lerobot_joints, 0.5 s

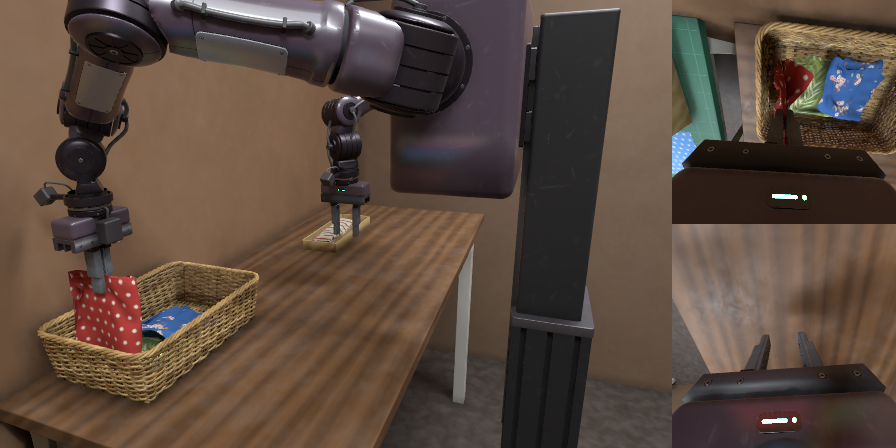R joints 102 67 -123 125 -69 -9 55, 349 -273 132, 0 0 -100, 100 -1 0, 39. L joints 106 34 -127 78 -66 18 134, 567 261 178, 0 2 -100, 0 -100 -2, 3. Torso joints 783. Base. Camera -78 786 489, 38 -88 -29, -92 -39 -3
{"right_j1.pos": 101.6, "right_j2.pos": 67.4, "right_j3.pos": -123.4, "right_j4.pos": 125.2, "right_j5.pos": -68.6, "right_j6.pos": -9.1, "right_j7.pos": 55.3, "right_grip.pos": 36, "left_j1.pos": 105.9, "left_j2.pos": 33.5, "left_j3.pos": -126.6, "left_j4.pos": 77.7, "left_j5.pos": -66.3, "left_j6.pos": 17.6, "left_j7.pos": 133.7, "left_grip.pos": 3, "t1.pos": 783.4, "forward.pos": 0.0, "left.pos": 0.0, "turn_left.pos": 0.0}

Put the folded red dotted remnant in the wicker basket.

{"right_j1.pos": 101.7, "right_j2.pos": 67.4, "right_j3.pos": -123.3, "right_j4.pos": 125.3, "right_j5.pos": -68.7, "right_j6.pos": -9.0, "right_j7.pos": 55.3, "right_grip.pos": 36, "left_j1.pos": 99.3, "left_j2.pos": 29.4, "left_j3.pos": -124.2, "left_j4.pos": 74.3, "left_j5.pos": -66.7, "left_j6.pos": 12.0, "left_j7.pos": 135.3, "left_grip.pos": 3, "t1.pos": 782.4, "forward.pos": -0.2, "left.pos": 0.1, "turn_left.pos": 0.0}
